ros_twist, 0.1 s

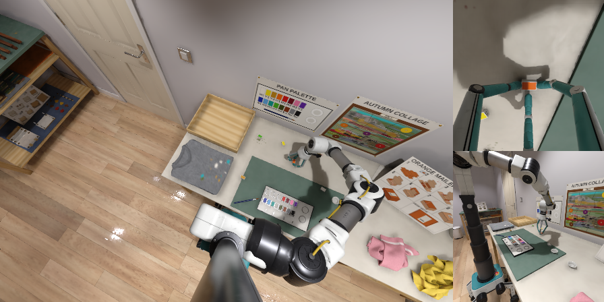R 571 -220 814, -3 13 -99, -95 32 7, 26, tips 0 -21 199, 19 13 199, -12 7 197. Base. Camera 27 13 2039, 33 15 -93, 40 -92 -1

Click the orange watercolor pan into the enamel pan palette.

twist: {linear: {x: -0.060, y: 0.011, z: 0.107}, angular: {x: 0.01, y: 0.02, z: -0.08}}
gripper: {position: 0.011}
thumb: {thumb_x: 0.000, thumb_y: 0.000, thumb_z: 0.000}
index: {index_x: 0.000, index_y: 0.000, index_z: 0.000}
middle: {middle_x: 0.000, middle_y: 0.000, middle_z: 0.000}
cmd_vel: {linear: {x: 0.000, y: 0.000}, angular: {z: 0.00}}
